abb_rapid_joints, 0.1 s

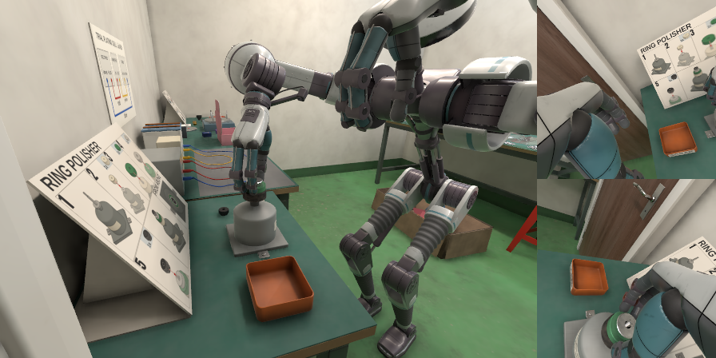R joints 145 41 -104 117 -103 55 -134, 701 -1 153, -1 -1 -100, 79 61 -1, 46, tips 22 23 153, 34 89 155, 9 89 155. L joints 133 63 -63 123 79 -97 57, 646 254 333, 0 0 -100, -100 0 0, 72, tips 21 -12 153, 30 -105 155, 6 -104 154. Torso joints 282. Camera 956 474 373, -49 -79 -37, -85 53 1
T_ROB_R: MoveAbsJ [145.1,40.8,-103.9,116.9,-103.2,54.5,-134.3], vmax, fine, tool0;
T_ROB_R: g_MoveTo 45.7;
T_ROB_R: Set_thumb [21.5,23.1,153.1];
T_ROB_R: Set_index [33.8,89.0,154.8];
T_ROB_R: Set_middle [8.8,89.3,154.9];
T_ROB_L: MoveAbsJ [132.8,62.8,-62.8,123.3,78.7,-97.2,56.7], vmax, fine, tool0;
T_ROB_L: g_MoveTo 72.5;
T_ROB_L: Set_thumb [21.5,-11.7,153.3];
T_ROB_L: Set_index [29.7,-104.7,155.0];
T_ROB_L: Set_middle [6.0,-104.4,154.5];
Set_torso [281.6];

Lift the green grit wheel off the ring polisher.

T_ROB_R: MoveAbsJ [145.3,40.8,-103.7,116.8,-102.8,54.7,-134.5], vmax, fine, tool0;
T_ROB_R: g_MoveTo 28.8;
T_ROB_R: Set_thumb [22.5,38.0,151.2];
T_ROB_R: Set_index [32.9,80.5,153.9];
T_ROB_R: Set_middle [8.8,84.1,153.1];
T_ROB_L: g_MoveTo 72.8;
T_ROB_L: Set_thumb [20.9,-11.5,153.3];
T_ROB_L: Set_index [29.7,-104.9,155.0];
T_ROB_L: Set_middle [6.0,-104.6,154.5];
